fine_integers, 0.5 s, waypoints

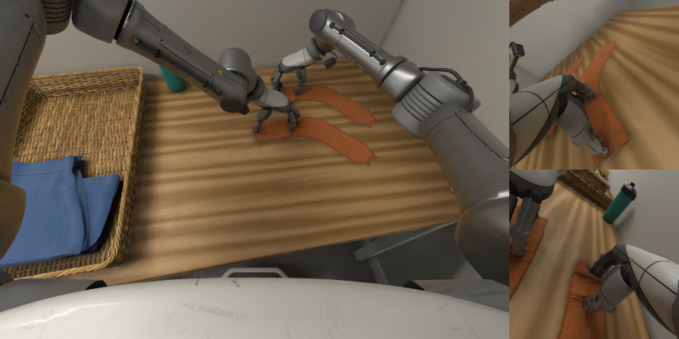R 776 -118 797, 0 0 -100, 19 98 0, 52, tips 13 17 134, 25 88 136, 6 84 135, -11 80 131. L 598 -64 796, 0 -1 -100, -17 98 -1, 99, tips 9 7 133, 25 -107 135, 7 -111 135, -12 -106 132. Base. Head 0 58. Camera 125 0 1316, 52 0 -85, 0 -100 0
77643,-11804,79734,2964,31269,43,5228,1310,1738,13439,2492,8807,13578,636,8366,13531,-1099,8033,13118,59787,-6380,79581,-2743,31283,-162,9940,927,659,13349,2457,-10658,13541,652,-11143,13473,-1150,-10596,13152,0,0,0,15,10137

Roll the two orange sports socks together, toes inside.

77642,-11943,79491,3036,31254,108,5067,1209,1729,13432,2483,8665,13582,638,8395,13533,-1100,7976,13118,61176,587,79488,-2622,31366,49,3758,1339,-2982,13240,2392,-7750,13435,649,-8589,13476,-1145,-9499,13150,-15,14,0,18,10131
